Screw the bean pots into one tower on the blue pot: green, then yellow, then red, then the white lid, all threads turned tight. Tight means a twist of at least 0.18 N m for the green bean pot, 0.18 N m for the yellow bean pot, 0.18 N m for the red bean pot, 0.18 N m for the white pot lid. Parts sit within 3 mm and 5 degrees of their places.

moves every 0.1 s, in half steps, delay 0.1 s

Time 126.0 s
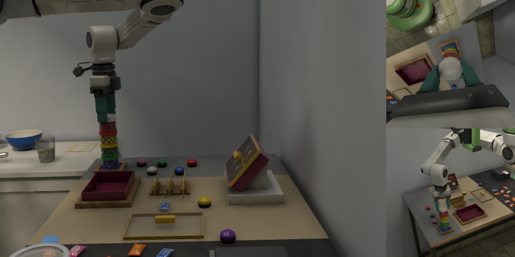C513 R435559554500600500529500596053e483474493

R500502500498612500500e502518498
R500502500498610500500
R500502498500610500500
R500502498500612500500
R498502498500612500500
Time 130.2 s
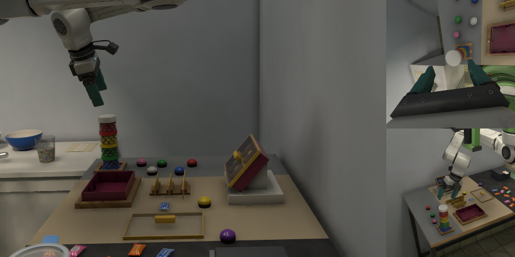C513 R432542549519590538509537408080e486472478

hold
hold
hold
hold
hold
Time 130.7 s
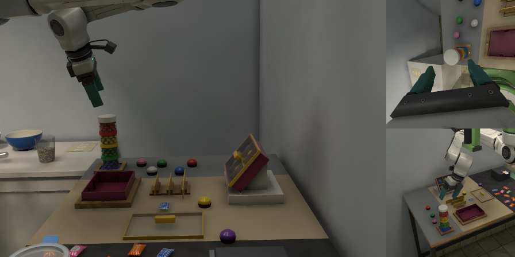C513 R432542548520590539515536408080e486471478

hold
hold
hold
hold
hold
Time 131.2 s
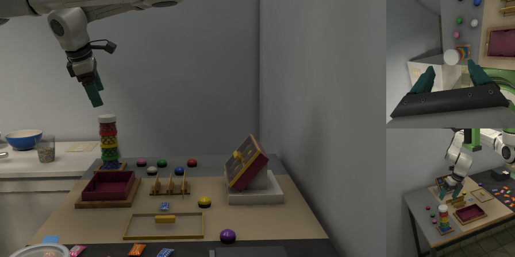C513 R432542548520590539515536408080e486471478

done
